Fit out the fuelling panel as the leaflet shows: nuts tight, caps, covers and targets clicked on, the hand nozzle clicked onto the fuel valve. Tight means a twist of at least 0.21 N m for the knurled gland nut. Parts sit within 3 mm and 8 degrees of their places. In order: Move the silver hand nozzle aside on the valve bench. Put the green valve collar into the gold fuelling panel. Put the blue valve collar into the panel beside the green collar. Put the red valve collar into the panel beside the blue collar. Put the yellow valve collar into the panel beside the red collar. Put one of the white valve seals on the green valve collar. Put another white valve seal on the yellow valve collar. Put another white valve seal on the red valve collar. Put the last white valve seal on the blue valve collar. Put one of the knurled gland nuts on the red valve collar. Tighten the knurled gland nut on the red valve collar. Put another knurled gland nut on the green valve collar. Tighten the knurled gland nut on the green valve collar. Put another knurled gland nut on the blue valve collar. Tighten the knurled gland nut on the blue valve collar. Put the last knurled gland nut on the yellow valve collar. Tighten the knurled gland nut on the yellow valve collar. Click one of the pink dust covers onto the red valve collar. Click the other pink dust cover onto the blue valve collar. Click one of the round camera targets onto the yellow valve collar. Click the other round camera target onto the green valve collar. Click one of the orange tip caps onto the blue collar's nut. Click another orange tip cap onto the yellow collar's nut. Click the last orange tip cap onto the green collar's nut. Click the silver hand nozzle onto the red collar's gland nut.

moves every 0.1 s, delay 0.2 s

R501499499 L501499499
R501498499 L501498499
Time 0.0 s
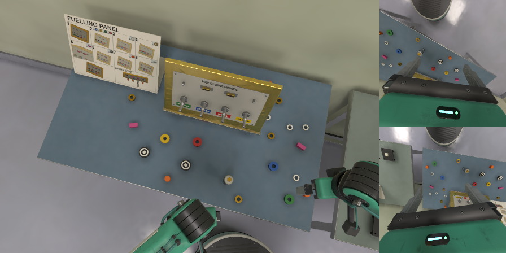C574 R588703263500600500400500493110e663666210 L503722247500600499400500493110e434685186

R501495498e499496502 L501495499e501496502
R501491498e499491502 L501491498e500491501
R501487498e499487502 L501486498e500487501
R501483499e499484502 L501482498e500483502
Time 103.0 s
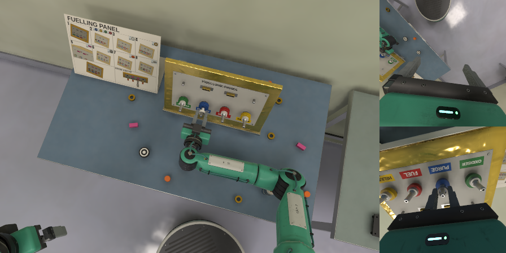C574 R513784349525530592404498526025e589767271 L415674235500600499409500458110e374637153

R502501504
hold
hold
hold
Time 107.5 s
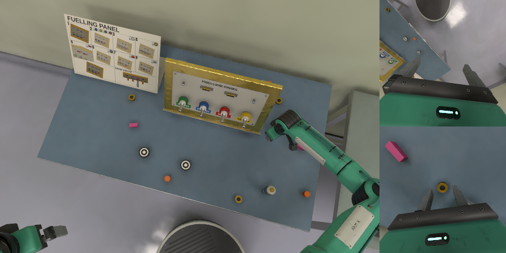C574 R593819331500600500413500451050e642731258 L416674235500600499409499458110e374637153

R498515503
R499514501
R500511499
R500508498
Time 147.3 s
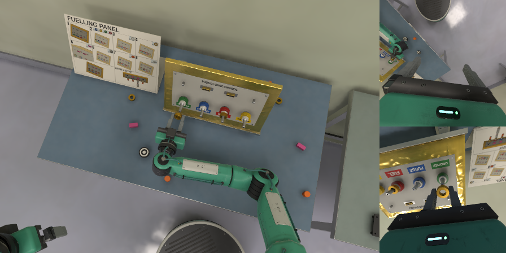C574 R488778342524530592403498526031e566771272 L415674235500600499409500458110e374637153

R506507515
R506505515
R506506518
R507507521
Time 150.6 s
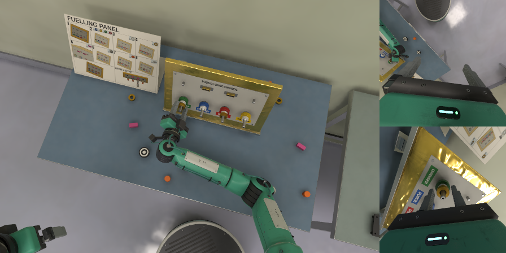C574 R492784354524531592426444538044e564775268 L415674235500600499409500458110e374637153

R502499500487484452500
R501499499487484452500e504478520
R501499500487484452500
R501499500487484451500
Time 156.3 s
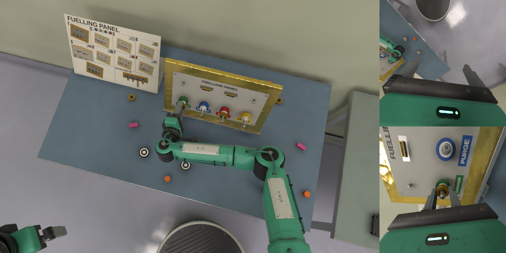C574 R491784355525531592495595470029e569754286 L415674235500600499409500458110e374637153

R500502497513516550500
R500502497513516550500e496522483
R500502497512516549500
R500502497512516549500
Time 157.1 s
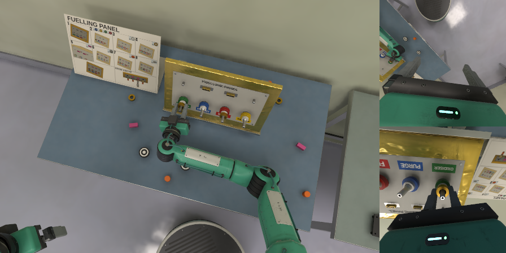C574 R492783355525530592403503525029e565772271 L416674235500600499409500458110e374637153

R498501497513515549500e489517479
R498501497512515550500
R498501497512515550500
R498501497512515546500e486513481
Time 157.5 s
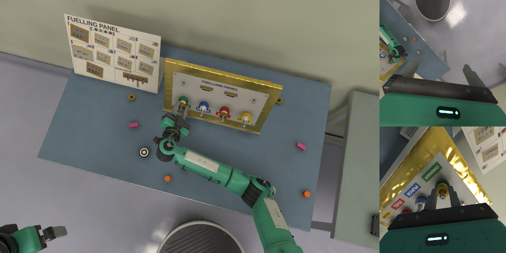C574 R492784355525530592435435539029e561779262 L416674235500600499409500458110e374637153

R498501497507509530500
hold
R498500497500500502500
hold
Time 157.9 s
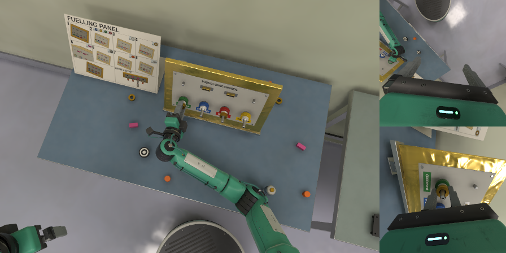C574 R493784355525531592484408535029e557783257 L415674235500600499409500458110e374637153

hold
R498500497500499501514
hold
R499500498
hold
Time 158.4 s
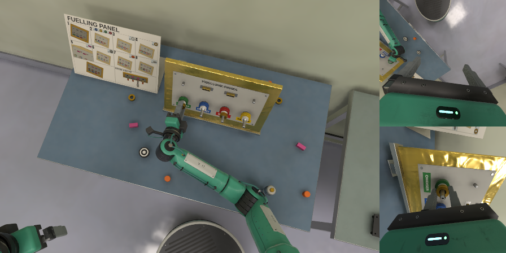C574 R492784355524531592484408535044e557783256 L415674235500600499409500458110e374637153

R502499500499499497500
R502499500495494480500
R502499500490487462500
R502500500488484453500e513485522
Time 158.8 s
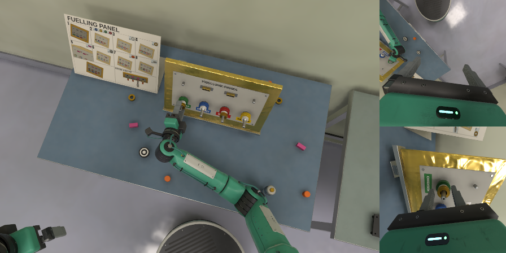C574 R492784355524531592479409536043e558782258 L415674235500600499409500458110e374637153

R502499500487484452500
R502499500487484452500
R501500499487484452500e509481521
R501499499487484452500
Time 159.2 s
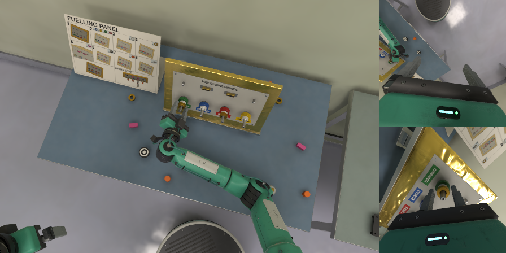C574 R492784355524531592420452537043e564776266 L415674235500600499409500458110e374637153

R501499499487484451500
R501500499487484451500e505480520
R501500500487484452500
R501499500487484452500
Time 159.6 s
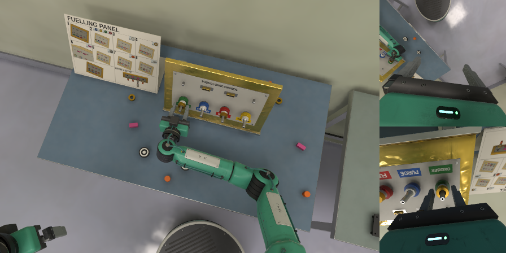C574 R491784355524531592405525517043e567768275 L415674235500600499409500458110e374637153

R501499499487484452500e501477518
R501499499487484452500
R501499500487484452500
R502500499487485452500
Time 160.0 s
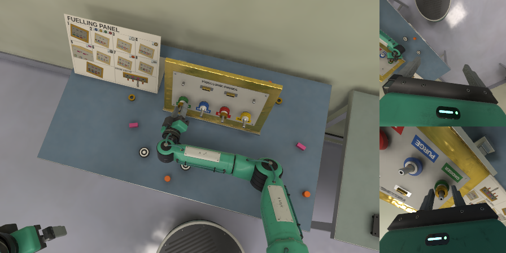C574 R491784355524531592445582487043e569758283 L415674235500600499409500458110e374637153

R501499499487484452500e496476516
R501499499487484451500
R501498500487484451500
R501499500487484452500
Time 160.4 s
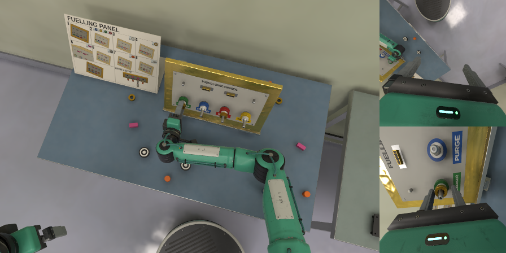C574 R491785355524531592517592465043e568748289 L415674235500600499409500458110e374637153

R501499500487484452500
R501499499487485452500e490474512
R500499499487485452500
R500498499487484452500
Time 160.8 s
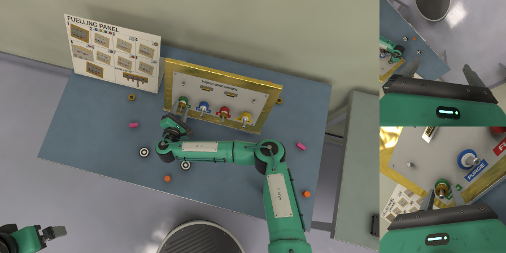C574 R491785355524531592580548463043e566738294 L415674235500600499409500458110e374637153

R501499499487484452500
R501499499487484452500
R500499499487484452500
R500499499487484452500e483473506
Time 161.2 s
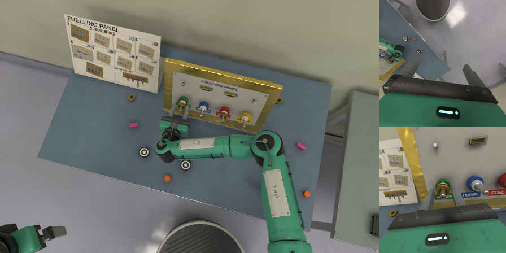C574 R491785354524530592595475483043e562728298 L415674235500600499409500458110e374637153

R501499500487485452500
R501498500487485451500
R501499499487485452500
R500499499487484452500
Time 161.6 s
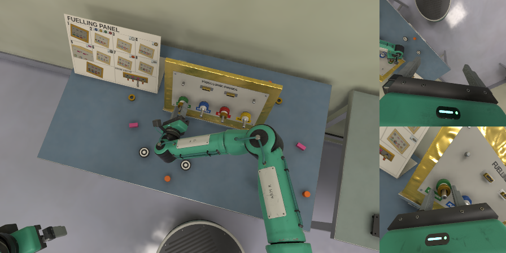C574 R491785355524530592555418513043e555716300 L415674235500600499409500458110e374637153

R501498499487485455500
R501498499492491472500
R501499499497497490500
hold
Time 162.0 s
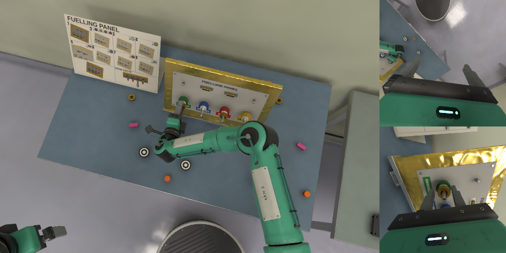C574 R491785354524531592488407534043e549708300 L415674235500600499409500458110e374637153

hold
R501499499500500500460
R501499499500500500460
R501499499500500500467
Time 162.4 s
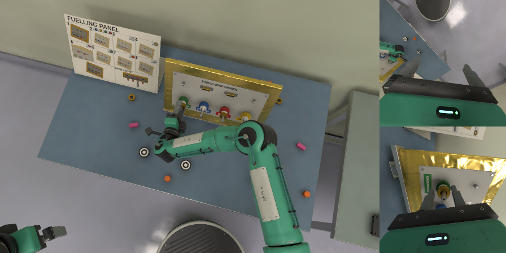C574 R491785354524531592484408535042e549708300 L415674235500600499409500458110e374637153

hold
R501501498501502504500
R501501498505507521500
R501501498510512539500
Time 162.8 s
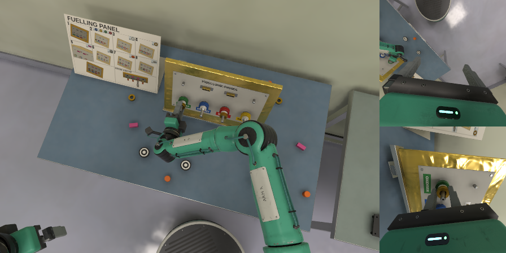C574 R491785355524531592484408535029e549708300 L415674235500600499409500458110e374637153

R502502498513515548500
R502502498513516550500
R502503498513516550500
R501503498513516550500e512526495
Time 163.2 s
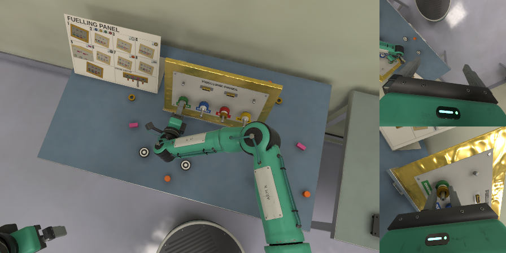C574 R491784355524530592542411518029e556717300 L415674235500600499409500458110e374637153

R501504498513516551500
R501504498512516550500
R501505497512516550500
R500505497512516551500
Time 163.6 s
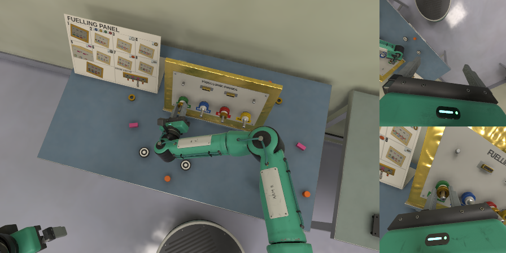C574 R491783355524530592592462488029e562728298 L416674235500600499409500458110e374637153

R500505497512516550500
R499505498512515550500e506525490
R499505498512515550500e505524490
R498504498512515551500
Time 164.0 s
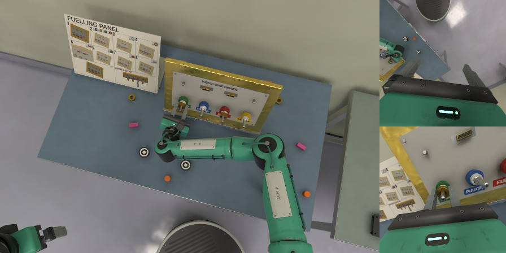C574 R492783355525529592586536465029e566739294 L416674235500600499409500458110e374637153

R498504498512515551500
R498504498512515550500
R498503498512514550500
R497503499513515550500e501523485
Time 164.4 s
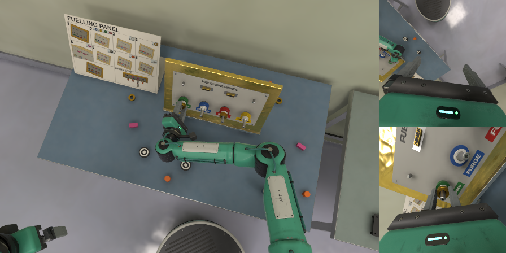C574 R492784355526530592529588463029e568749288 L416674235500600499409500458110e374637153

R497502499513515551500
R497502499513515551500
R497501499513515551500
R498501499513515550500e496521483
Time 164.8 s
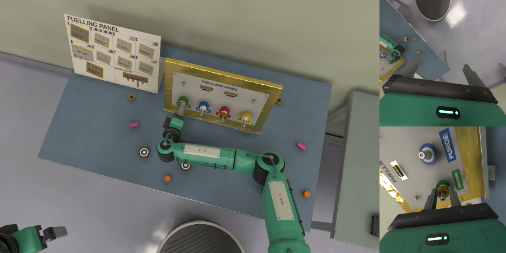C574 R492784355525530592455588484029e568759282 L416674235500600499409500458110e374637153

R498500499513515550500
R498500499513516551500
R498499499513516550500e492520481
R499499499513516550500
